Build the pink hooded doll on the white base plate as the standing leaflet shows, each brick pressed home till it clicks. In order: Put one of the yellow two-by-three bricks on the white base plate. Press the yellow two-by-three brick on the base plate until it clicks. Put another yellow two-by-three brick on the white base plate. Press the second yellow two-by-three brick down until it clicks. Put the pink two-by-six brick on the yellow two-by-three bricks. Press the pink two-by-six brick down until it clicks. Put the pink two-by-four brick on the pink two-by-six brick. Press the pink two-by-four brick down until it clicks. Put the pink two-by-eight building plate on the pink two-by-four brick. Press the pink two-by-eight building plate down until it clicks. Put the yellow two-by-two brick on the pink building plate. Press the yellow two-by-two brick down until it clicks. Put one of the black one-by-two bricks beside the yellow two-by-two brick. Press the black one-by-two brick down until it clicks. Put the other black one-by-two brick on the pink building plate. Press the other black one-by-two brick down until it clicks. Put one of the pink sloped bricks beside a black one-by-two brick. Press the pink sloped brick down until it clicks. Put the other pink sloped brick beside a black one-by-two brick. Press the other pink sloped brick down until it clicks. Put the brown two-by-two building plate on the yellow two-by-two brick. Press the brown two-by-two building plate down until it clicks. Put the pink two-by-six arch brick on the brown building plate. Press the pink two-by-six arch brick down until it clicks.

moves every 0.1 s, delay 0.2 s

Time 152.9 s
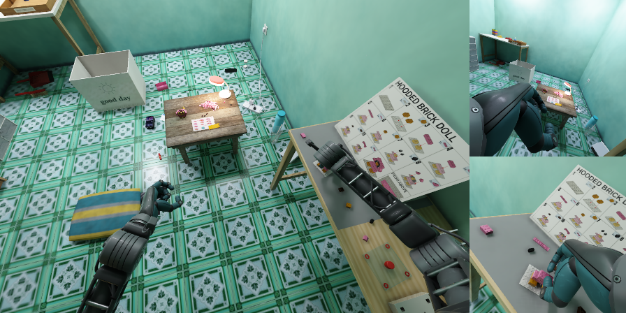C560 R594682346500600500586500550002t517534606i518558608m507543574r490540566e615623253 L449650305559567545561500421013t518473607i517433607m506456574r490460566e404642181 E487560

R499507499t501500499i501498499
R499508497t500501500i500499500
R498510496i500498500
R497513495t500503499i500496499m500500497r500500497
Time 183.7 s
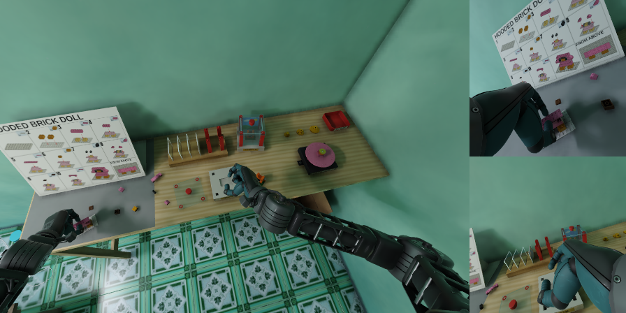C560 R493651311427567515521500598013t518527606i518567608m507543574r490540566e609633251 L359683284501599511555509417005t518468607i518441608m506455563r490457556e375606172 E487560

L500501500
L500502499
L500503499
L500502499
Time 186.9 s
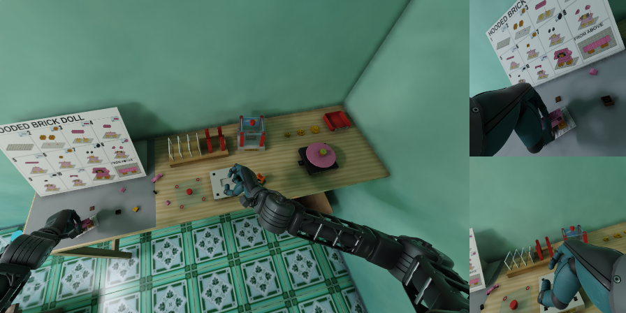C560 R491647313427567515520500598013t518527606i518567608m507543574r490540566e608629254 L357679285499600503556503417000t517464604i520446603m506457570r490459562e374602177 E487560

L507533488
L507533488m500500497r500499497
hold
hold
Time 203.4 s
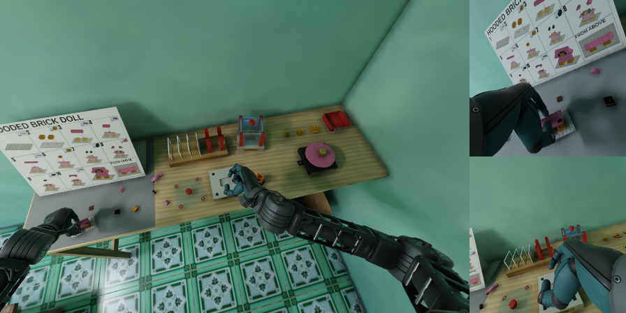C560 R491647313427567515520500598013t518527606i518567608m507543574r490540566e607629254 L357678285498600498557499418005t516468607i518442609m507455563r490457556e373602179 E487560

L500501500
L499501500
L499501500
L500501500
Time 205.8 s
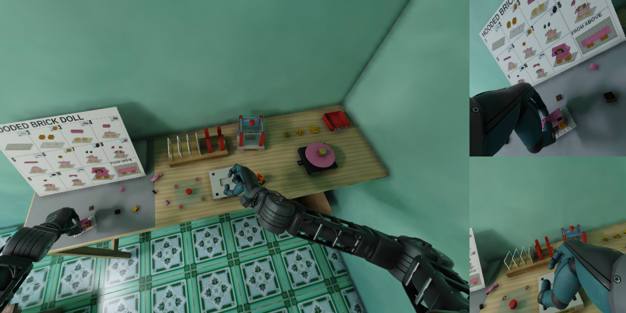C560 R491647313427567515520500598013t518527606i518567608m507543574r490540566e608629254 L356679285495600495555499417005t517468607i518442609m507455563r490457556e373603180 E487560

L500499500
L500499500499501501500
L500500500498501501500
L500501500498501501500
hold
L500501500
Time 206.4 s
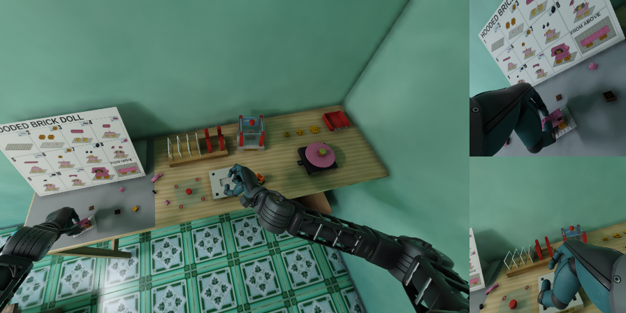C560 R491647313427567515520500598013t518527606i518567608m507543574r490540566e607629254 L356679285494600493554498416005t517468607i518442609m507455563r490457556e373603181 E487560

L500502500
hold
L500502500
hold
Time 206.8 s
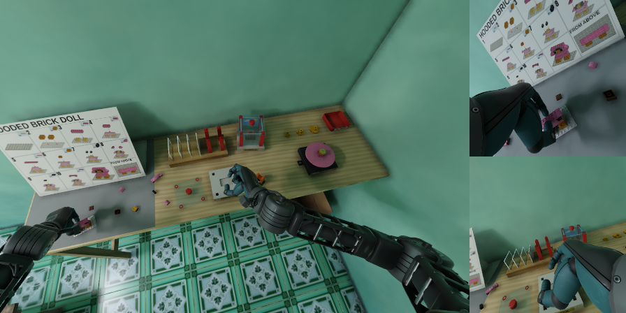C560 R491647313427567515520500598013t518527606i518567608m507543574r490540566e608629254 L356679285493600493554498416005t517468607i518442609m507455563r490457556e373603181 E487560

hold
L500500501
L499498501
L500498501499501501500
L500499501498501501500
hold
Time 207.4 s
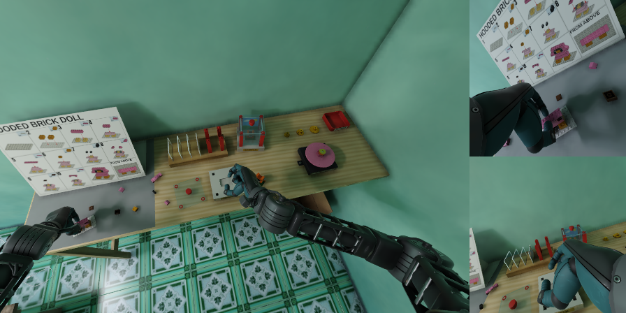C560 R491647313427567515520500598013t518527606i518567608m507543574r490540566e607629254 L356679286493599492554497416005t517468607i518442609m507455563r490457556e373603181 E487560

L499501500
hold
L500501500
L500501500
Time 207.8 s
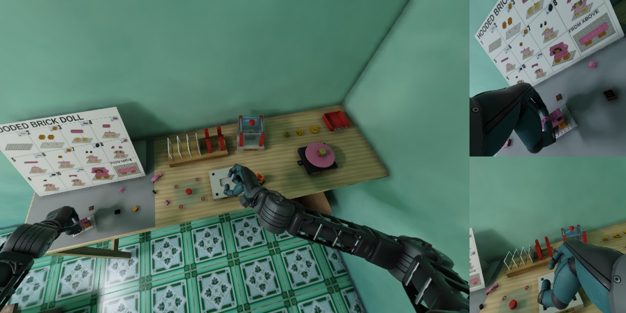C560 R491647313427567515520500598013t518527606i518567608m507543574r490540566e607629254 L355679285492599491553496415005t517468607i518442609m507455563r490457556e373604182 E487560

hold
L500501500
hold
hold
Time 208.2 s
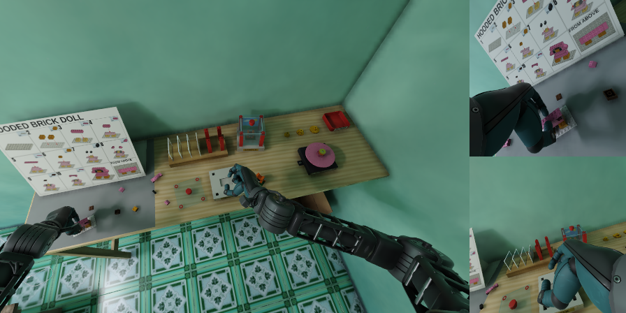C560 R491647313427567515520500598013t518527606i518567608m507543574r490540566e608629254 L355679285492599491553497415005t517468607i518442609m507455563r490457556e373604182 E487560

L500502500
hold
L500501500
L500499501t500497498i501505497
Lt500499499i500502499
Lt500501500i500499500
Lt500504500i500497500
Lt500506500i499494500
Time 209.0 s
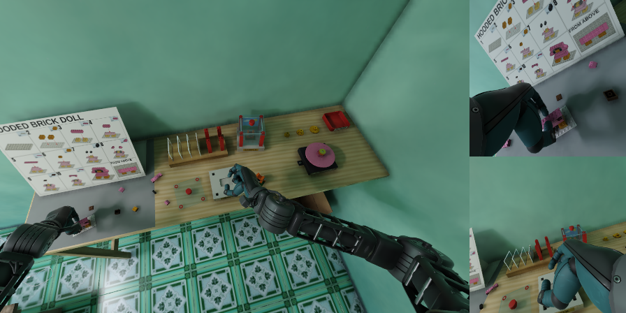C560 R491647313427567515520500598013t518527606i518567608m507543574r490540566e607629254 L355679286492599491553496415005t517468607i518441609m507455563r490457556e373604182 E487560

Lt500504500i499493500m500501502r500501502
Lt500500499i499496500m500501505r500501505
Li500499499m500500506r500501505
Lm499500506r500501505
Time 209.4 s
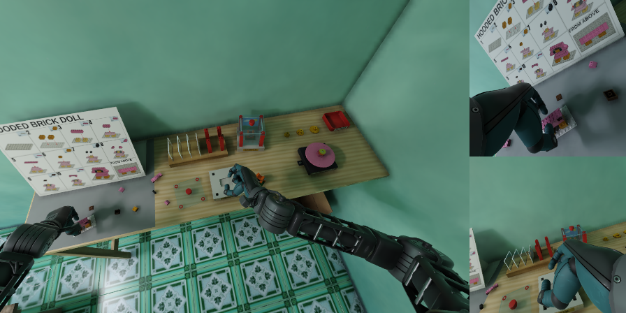C560 R491647313427567515520500598013t518527606i518567608m507543574r490540566e607629254 L355679286492599491553496415013t517473607i517435609m507456565r490457558e373604182 E487560

Lm499500506r500501505
Lm500501505r500501504
L501498500m500500502r500501503
L502496500t500495500i500505500m500500502r500501502
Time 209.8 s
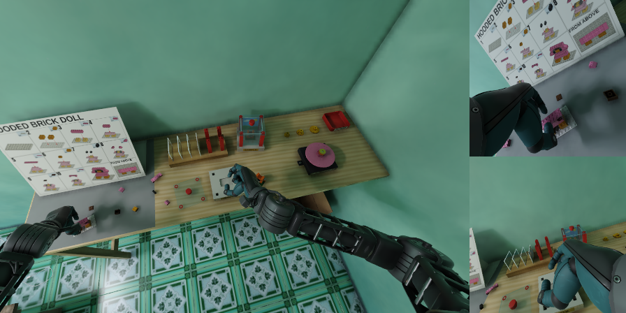C560 R491647313427567515520500598013t518527606i518567608m507543574r490540566e607629254 L355679286492599491553497415011t517471606i517435608m506456572r490459564e373604182 E487560

L502496500503501498500
L501496499505502496500i500505500
L500497498506502495500i500505500
L500499499506502495500t500499500
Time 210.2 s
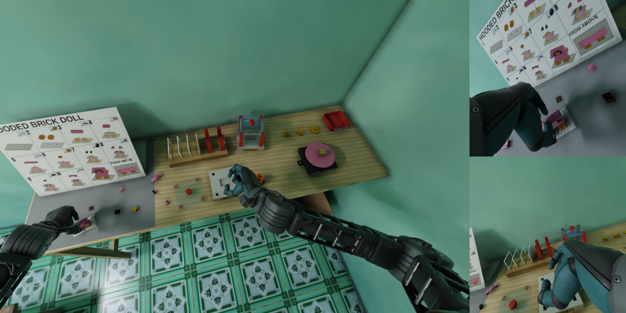C560 R491647313427567515520500598013t518527606i518567608m507543574r490540566e607629254 L356678286495600495552498415004t517467606i518439608m506456574r490460566e372601180 E487560

L500502500t500499500
L500503500501501499500t500497500
L501505500t501500500i500502499
L501508498t501498499i501504498m500500497r500500498
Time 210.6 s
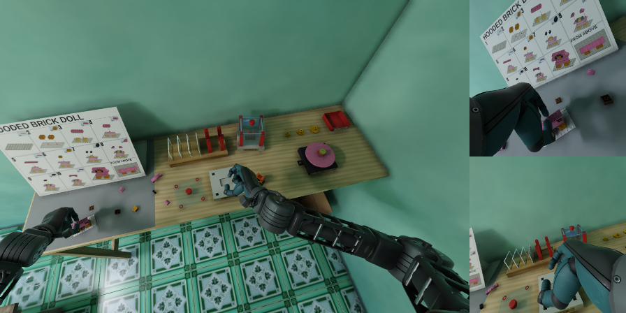C560 R491647313427567515520500598013t518527606i518567608m507543574r490540566e608629254 L357678286500600501550501413001t517465606i518443608m506456574r490460566e372599178 E487560

L501509497t500501500i500501500m500501500r500500499
L503511496t500498499i500502500m500500499r500500499
L504513495t500495498i500504500m500500497r500500497
L504516494m500500497
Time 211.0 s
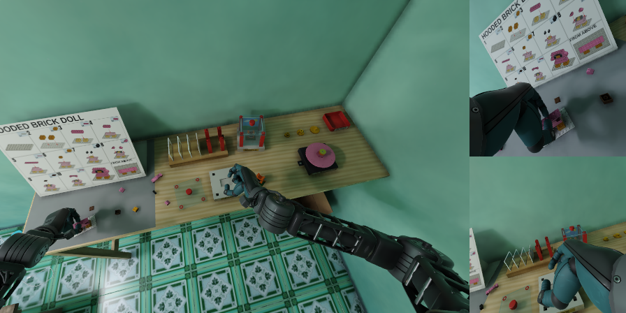C560 R491647313427567515520500598013t518527606i518567608m507543574r490540566e608629253 L357679286499600502550502413000t518465606i519445606m506457573r490460565e373601178 E487560

L505519493m500500497r500500497
L505521492m500500497r500500497
L506524491
L507526490m500500497r500500497
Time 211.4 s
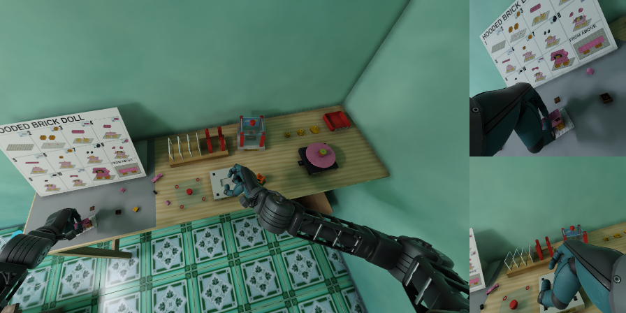C560 R491647313427567515520500598013t518527606i518567608m507543574r490540566e608629253 L357680286499600503550503413000t518465605i519445605m506456569r490460561e373601177 E487560

L507527490
Lm500500497r500499497
hold
hold
L505521492i500504502m500499498r500499499
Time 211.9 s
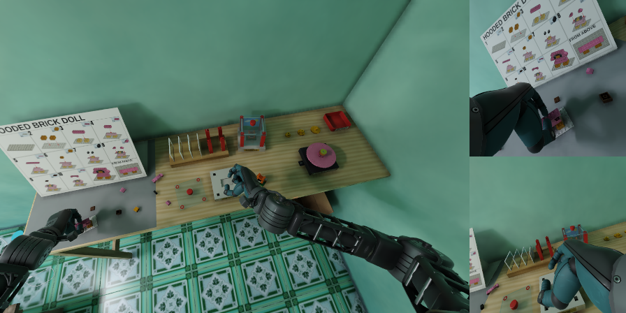C560 R491648313427567515520500598013t518527606i518567608m507543574r490540566e608629253 L357680286499600503549503413000t518465604i519444604m506456565r490459557e373602177 E487560

L504515494
L503510495
L502504497
L501499498
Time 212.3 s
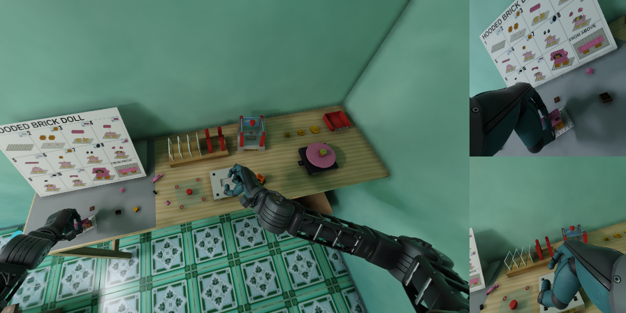C560 R491647313427567515520500598013t518527606i518567608m507543574r490540566e608629253 L357680286499600502550502413000t518465605i519444605m506455563r490458556e373601177 E487560

L500495500r500499500
L499493501t501499499i500499501m500500502r500500502
L499492502t500504501i499495501m500501504r500501505
L502491501500499500500t500506502i499492502m500501509r500501505
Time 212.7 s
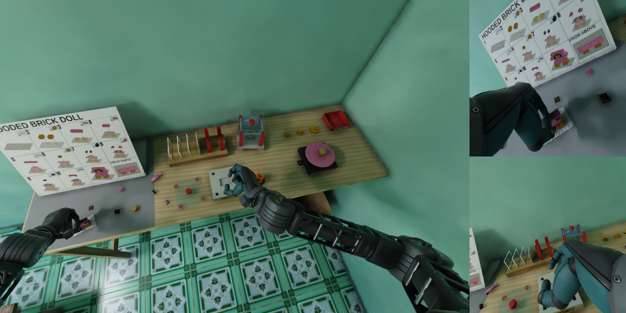C560 R491647313427567515520500598013t518527606i518567608m507543574r490540566e607629254 L357677286500600501550501413000t518461604i519447606m506456563r490457556e372599178 E487560

L507490501500497500500m500501506r500502507
L517491505500493500500r500501505
L529494509500489500500t499506500i499494500m500500502r500501504
L540497513499485500500t499508502i499493500m500500502r500500502e514532512
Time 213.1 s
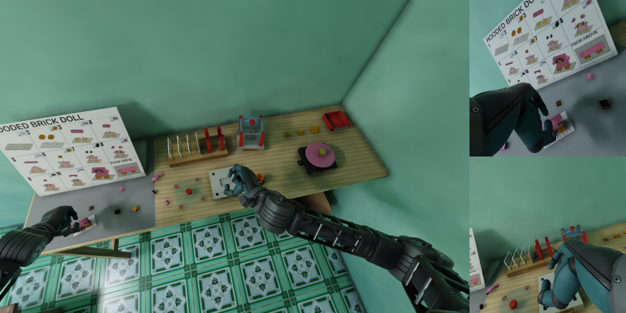C560 R491647313427567515520500598013t518527606i518567608m507543574r490540566e608629254 L360674287500600501554501416004t518467606i518440608m506457571r490460564e372600178 E487560

L546498514499482500500m500500503
L548499515500481500500t500503500
L548502515500481500500
L548504515499481500500i500499500
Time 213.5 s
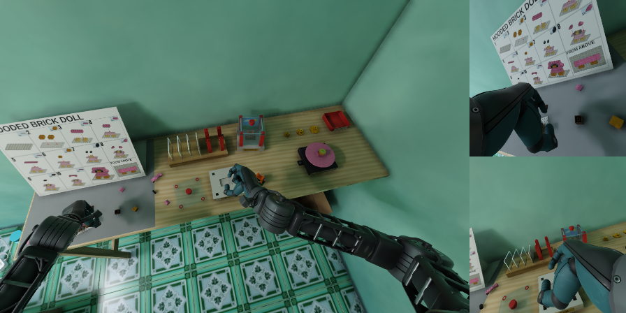C560 R491647313427567515520500598013t518527606i518567608m507543574r490540566e607629254 L378672292500600500574500433014t517474608i517433608m506457573r490460566e380616185 E487560

L547506514499482500500
L539511512500485500500
L528517508500489500500e523517520
L515518504499494500500
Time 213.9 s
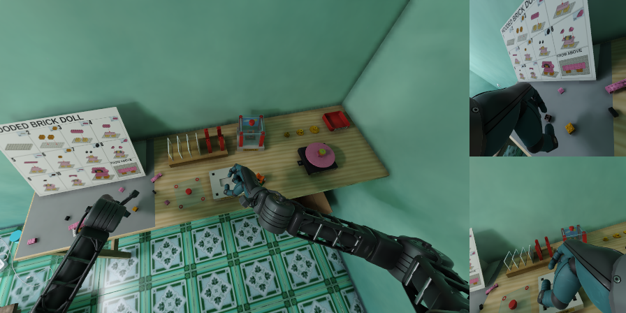C560 R491647313427567515520500598013t518527606i518567608m507543574r490540566e607629254 L398675298501600500589500454015t517474606i517432608m506457574r490460566e394631198 E487560

L505516501
L501510500
hold
hold
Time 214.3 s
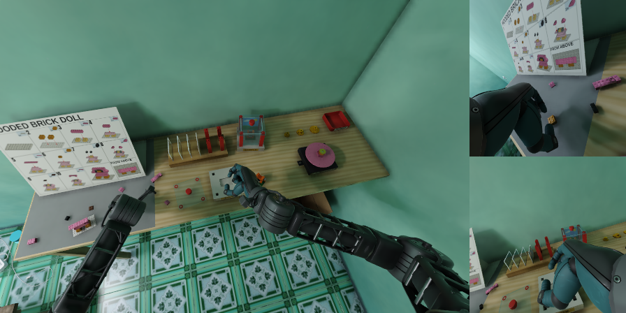C560 R491647313427567515520500598013t518527606i518567608m507543574r490540566e607629254 L402681300501600500591499459015t517474606i517432608m506457574r490460566e399633201 E487560

hold
L497503500
L496506501
L496508501501500500500
L497509501
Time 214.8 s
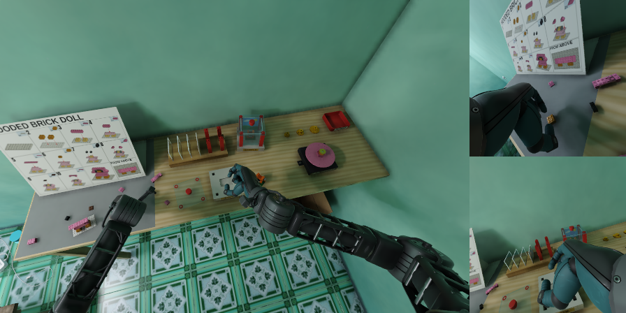C560 R491647313427567515520500598013t518527606i518567608m507543574r490540566e607629254 L401682300501600499591499459015t517474606i517432608m506457574r490460566e399633201 E487560

L498510500
L500509500
L501507500
L500505500
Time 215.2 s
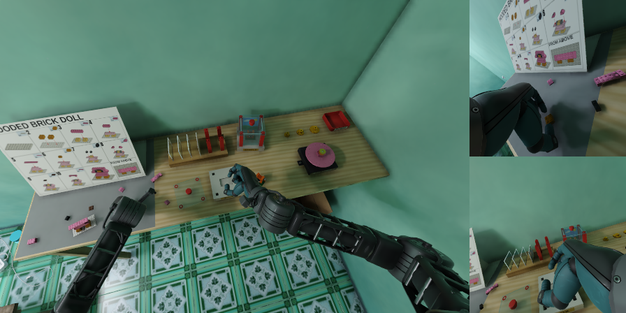C560 R491647313427567515520500598013t518527606i518567608m507543574r490540566e607629254 L400686300501600500591500459015t517474606i517432608m506457574r490460566e399634201 E487560

L500503500
hold
Lt500495500i500504501
hold
